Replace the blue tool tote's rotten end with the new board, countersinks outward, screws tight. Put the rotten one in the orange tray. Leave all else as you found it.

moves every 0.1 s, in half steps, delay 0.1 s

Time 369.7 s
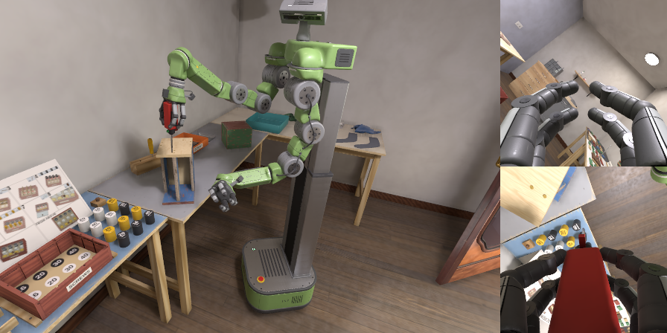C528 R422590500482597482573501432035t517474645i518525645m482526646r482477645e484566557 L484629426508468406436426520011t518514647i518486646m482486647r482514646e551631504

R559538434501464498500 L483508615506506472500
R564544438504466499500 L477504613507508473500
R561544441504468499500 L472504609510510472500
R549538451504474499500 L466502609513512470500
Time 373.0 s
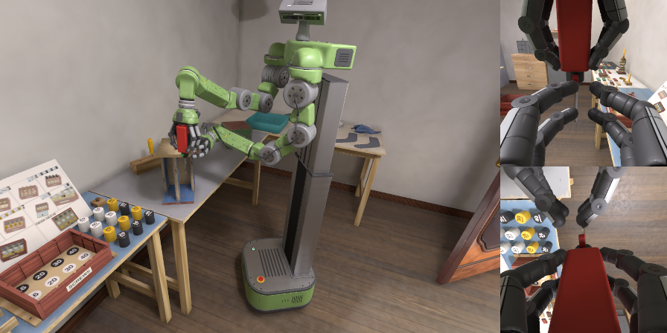C528 R440605477492598480594500466035t517474645i518525645m482526646r482477645e490571546 L442616491466500406406500534011t518514647i518486646m482486647r482514646e532623516

L495498479
L496498482
L496500486
hold
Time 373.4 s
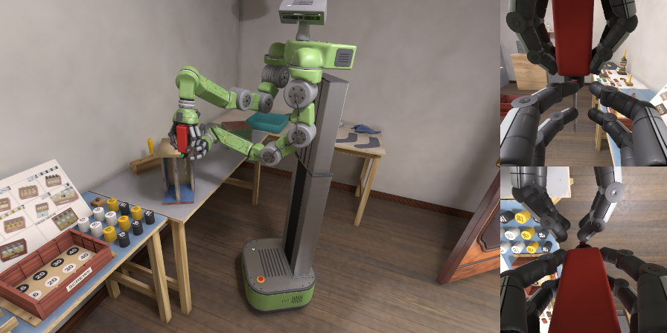C528 R440605477492598480594500466035t517474645i518525645m482526646r482477645e490571546 L440616487466500406406500534011t518514647i518487646m482486647r482514646e532624514

L502498501i500499501
L505498510
L510498525
L516498544
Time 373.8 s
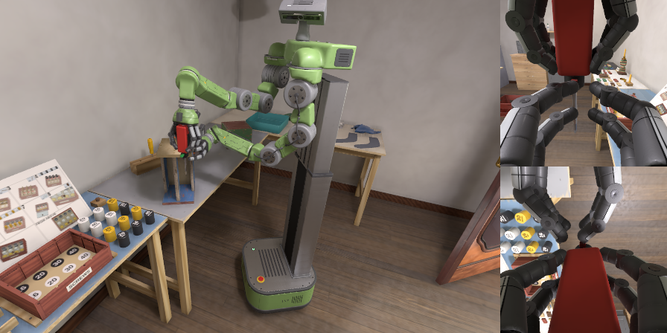C528 R440605477492598480594500466035t517474645i518525645m482526646r482477645e490571546 L440616487466500406406500534011t518514647i518486647m482486647r482514646e532624514

L522498559
L521498554
L517498542
L510498525
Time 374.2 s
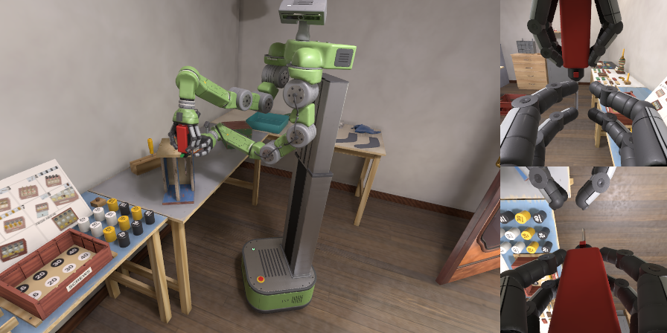C528 R440605477492598480594500466035t517474645i518525645m482526646r482477645e490571546 L444616498466500406406500534012t518514647i518486647m482486647r482514646e532623517

L507498511500500500500
hold
Rt501540479i501448466m501447465r501550466
hold
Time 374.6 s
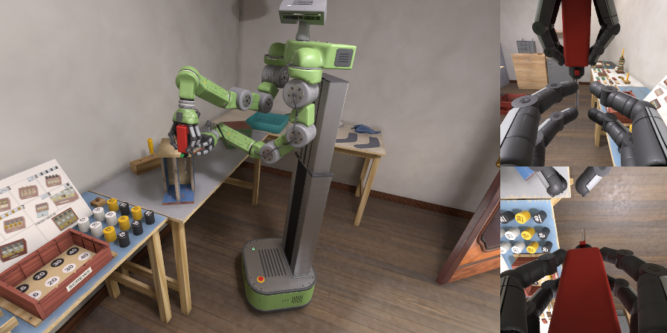C528 R440605477493598480594500466035t517474645i518525645m482526646r482477645e490571546 L445616500465500406406500535012t518514647i518486647m482486647r482514646e532623518

hold
R495500509500506500500i501448467m501447465r501550466 L523502495502498507500
R487506512497514501500i501448466m501447465r501550466 L545506486504494514500
R477512517495522502500i501448466m501447465r501550466 L572510477507488524500
R470514519492528504500i501448466m501447465r501550466 L590512466508484530500
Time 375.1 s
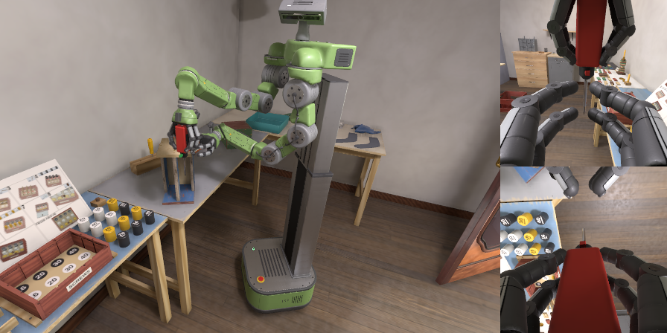C528 R438606478491598480592500462035t518475645i518525645m482526646r482477645e490572547 L449617498467500406406495533012t518514647i518486647m482486647r482514646e535624516

R464516523490530503500i501448466m501447465r501550466 L597512454508482532500
R467516522491530501500i501448466m501447465r501550466 L592508443508478530500
R473512518493524502500i501448466m501447465r501550466 L585504434509474529500
R480508514497518503500i501448466m501447465r501550466 L580502429508472526500
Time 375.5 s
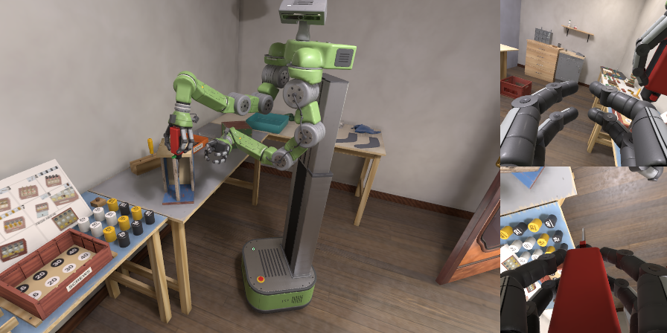C528 R431610482486596477582499443035t518475645i518525645m482526646r482477645e488578550 L468620488478500402406473521012t518514647i518486647m482486647r482514646e547626508

R490502509497510501500i501448466m501447465r501550466 L577498425507470524500
R498498506i502448466m502447465r502550466 L576494423507470522500
Ri502448466m502447465r502550466 L575490420508468520500
Ri502448466m502447465r502550466 L572488421507464515500
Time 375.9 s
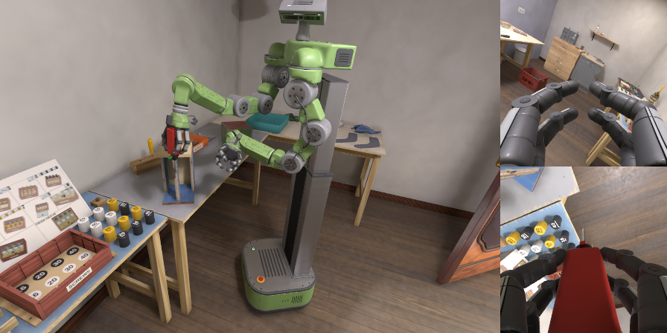C528 R428611483483596476577498437035t518475645i518525645m482526646r482477645e488580551 L484620473497504400410457501012t518514647i518486647m482486647r482514646e556626503

Ri502448466m502447465r502550466 L570486423506462513500
Ri502448466m502447465r502550466 L567482424504462512500
Ri502448466m502447465r502550466 L567478424505462510500
Ri502448466m502447465r502550466 L564474425505462510500
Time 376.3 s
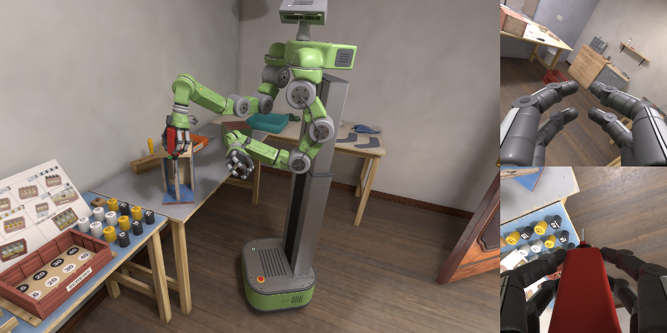C528 R428611483483596476577498437035t518475645i518525645m482526646r482477645e488580551 L499618456521510403418448477012t518514647i518486647m482486647r482514646e561625503

Ri502448466m502447465r502550466 L564468425505462510500
Ri502448466m502447465r502550466 L563462423505464510500
Ri502448466m502447465r502550466 L563456423505466510500
Ri502448466m502447465r502550466 L560448426505468510500
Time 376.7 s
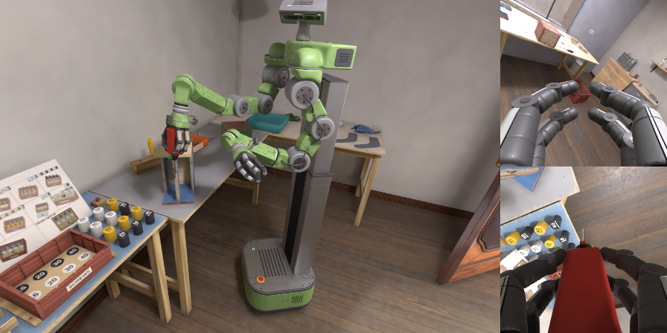C528 R428611483483596476577498437035t518475645i518525645m482526646r482477645e488580551 L513612440545516412431444454012t518514647i518486647m482486647r482514646e558624505

Ri502448466m502447465r502550466 L555438428502472511500
Ri502448466m502447465r502550466 L552430431499476510500
Ri502448466m502447465r502550466 L549420434496480511500
Ri502448466m502447465r502550466 L546414442496482511500
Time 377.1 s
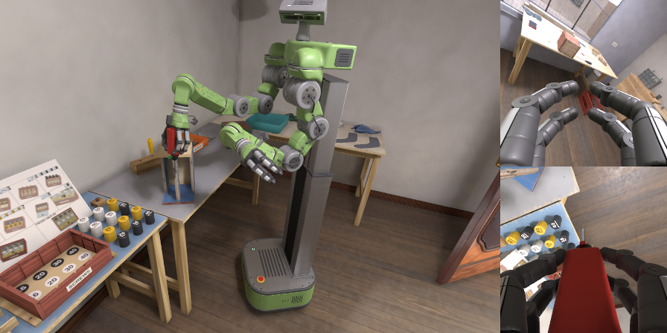C528 R428611483483596476577498437035t518475645i518525645m482526646r482477645e488581551 L525601424561522424446441440012t518514647i518486647m482486647r482514646e548623502

Ri502448466m502447465r502550466 L541408449495486513500
Ri502448466m502447465r502550466 L538406458493490513500
Ri502448466m502447465r502550466 L530416470492494510500
Ri502448466m502447465r502550466 L521438482494498506500
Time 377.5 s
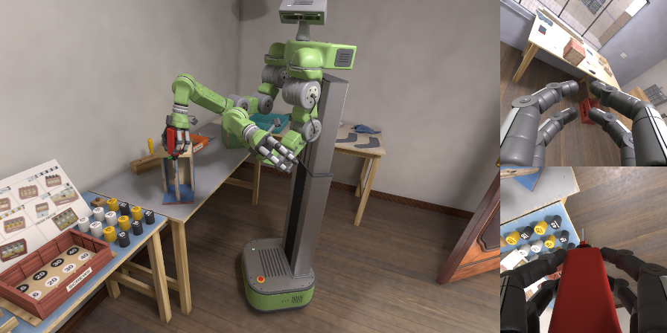C528 R428611483483596476577498437035t518475645i518525645m482526646r482477645e488581551 L533583413567526431459435436012t518514647i518486647m482486647r482514646e537618492

Ri502448466m502447465r502550466 L513464492
Ri502448466m502447465r502550466 L506484500497500501500
Ri502448466m502447465r502550466
Ri502448466m502447465r502550466
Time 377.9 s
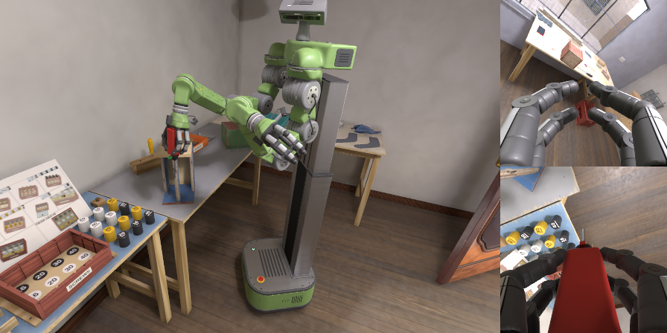C528 R428611483483596476577498437035t518475645i518525645m482526646r482477645e488581551 L536575410567527431462432437012t518514647i518486647m482486647r482514646e533615488

Ri502448466m502447465r502550466 Le508494507
Ri502448466m502447465r502550466 B502497500
Ri502448466m502447465r502550466 B508490500
Ri502448466m502447465r502550466 Le505496504 B517481500
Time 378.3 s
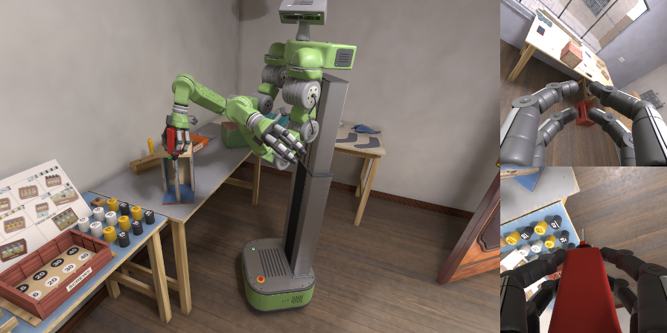C528 R428611483483596476577498437035t518475645i518525645m482526646r482477645e487581551 L536575410567527431462432437012t518514647i518486647m482486647r482514646e534614489

Ri503448466m502447465r502550466 B525472501
Ri503448466m503447465r503550466 B531464501
Rt500540479i503448466m503447465r503550466 B536457500
Ri503448466m503447465r503550466 B540452500
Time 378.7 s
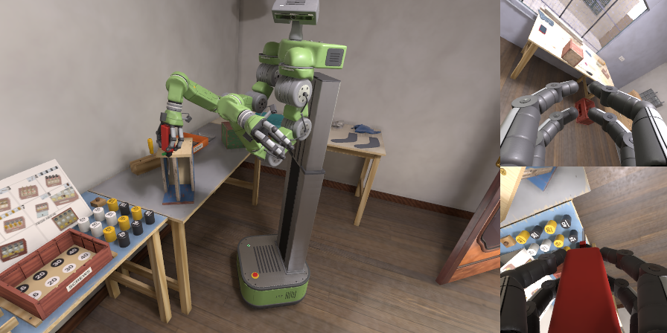C528 R418611492483596476578499437035t518475645i518525645m482526646r482477645e476581560 L526575419567527431462432437012t518514647i518486647m482486647r482514646e523614498

Ri503448466m503447465r503550466 B543449501
Ri503448466m503447465r503550466 B544449501
Ri503448466m503447465r503550466 B544450500
Ri503448466m503447465r503550466 B541452500
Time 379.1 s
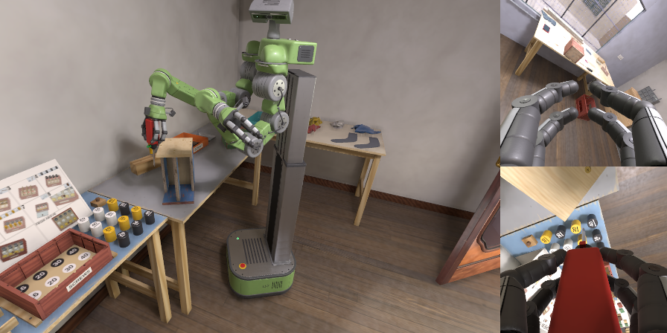C528 R396611510483596476578498437035t517474645i518525645m482526646r482477645e455581577 L504575437567526431462432437012t518514647i518486647m482486647r482514646e502614515

Ri503448466m503447465r503550466 B537456501
Ri503448466m503447465r503550466 B532462501
Ri503448466m503447465r503550466 B527469500
Ri503448466m503447465r503550466 B520477500
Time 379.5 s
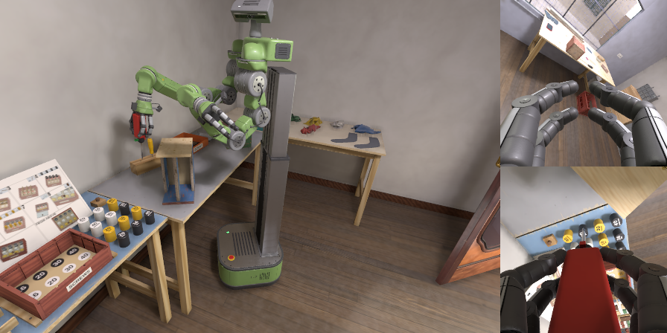C528 R376611525483596476578498437035t517474645i518525645m482526646r482477645e437581592 L484575452567526431462432437012t518514647i518486647m482486647r482514646e483614531

Ri503448466m503447465r503550466 B511487500
Ri503448466m503447465r503550466
Ri503448466m503447465r503550466
Ri503448466m503447465r503550466
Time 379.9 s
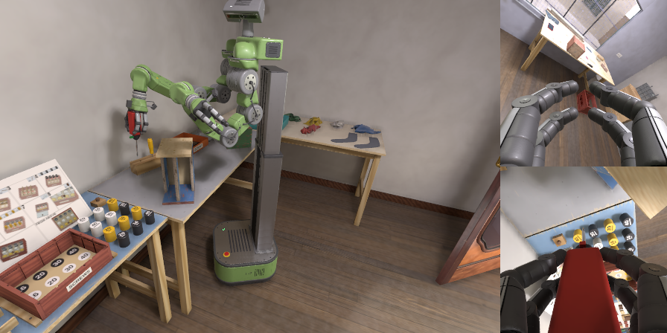C528 R370611531483596476578498437035t517474645i518525645m482526646r482477645e430581598 L478574458567526431462432437012t518514647i518486647m482486647r482514646e477614536

Ri503448466m503447465r503550466
Ri503448466m503447465r503550466
Ri503448466m503447465r503550466
Ri503448466m503447465r503550466
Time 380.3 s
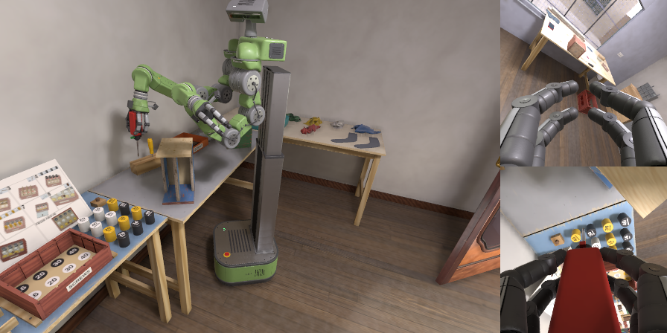C528 R371611529483596476578498437035t517474645i518525645m482526646r482477645e430580598 L480575456567527431462432437012t518514647i518486647m482486647r482514646e477614536

Ri503448466m503447465r503550466
Ri503448466m503447465r503550466
Ri503448466m503447465r503550466
Ri503448466m503447465r503550466
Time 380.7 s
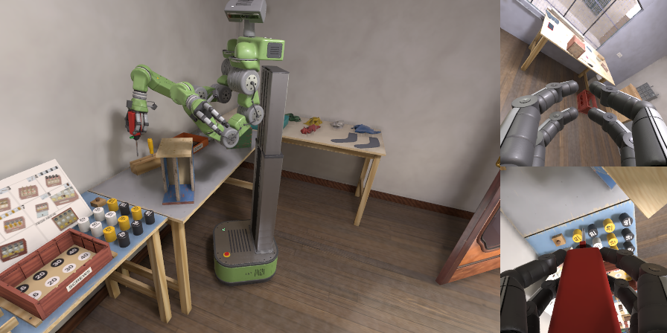C528 R370611530483596476578498437035t517474645i518525645m482526646r482477645e430581598 L478575457567526431462432437012t518514647i518486647m482486647r482514646e477614536

Ri503448466m503447465r503550466
Ri503448466m503447465r503550466
R495500515500506500500i503448466m503447465r503550466
R491506526500514500500i503448466m503447465r503550466
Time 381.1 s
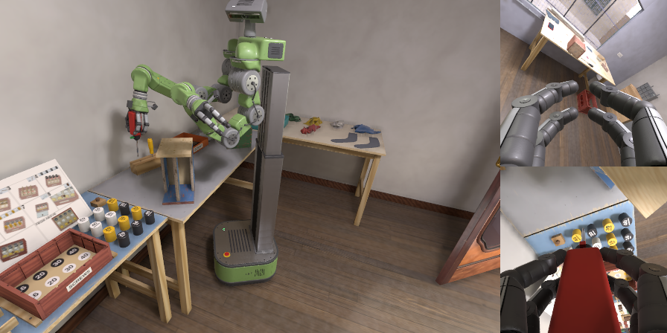C528 R371611530483596476578498437035t517474645i518525645m482526646r482477645e430581598 L479575457567526431462432437012t518514647i518486647m482486647r482514646e477614536

R485512542501524498500i503448466m503447465r503550466
R481518553501534498500i503448466m503447465r503550466
R477522560501538498500i503448466m503447465r503550466
R474524563501538498500i503448466m503447465r503550466
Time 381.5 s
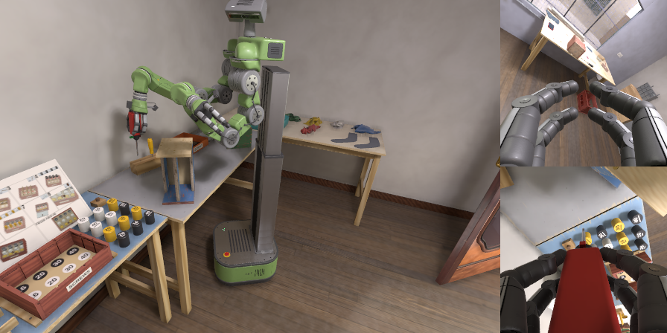C528 R368613536481596479569498428035t517474645i518525645m482526646r482477645e430584601 L479575457567527431462432437012t518514647i518486647m482486647r482514646e477614536

R472520562501538498500i503448466m503447465r503550466
R474520561501538498500i503448466m503447465r503550466
R475522559501538498500i503448466m503447465r503550466
R474522561501538498500i503448466m503447465r503550466
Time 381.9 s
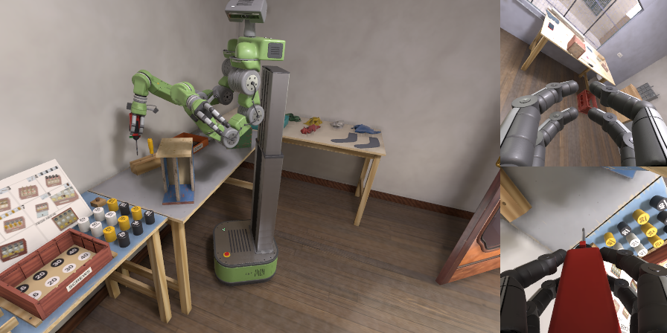C528 R361619550477596486543497410035t517474645i518525645m482526646r482477645e429589606 L479575457567526431462432437012t518514647i518486647m482486647r482514646e477614536

R474522561501538498500i503448466m503447465r503550466
R474522561501538496500i503448466m503447465r503550466
R474524561501538496500i503448466m503447465r503550466
R472520560501538498500i503448466m503447465r503550466
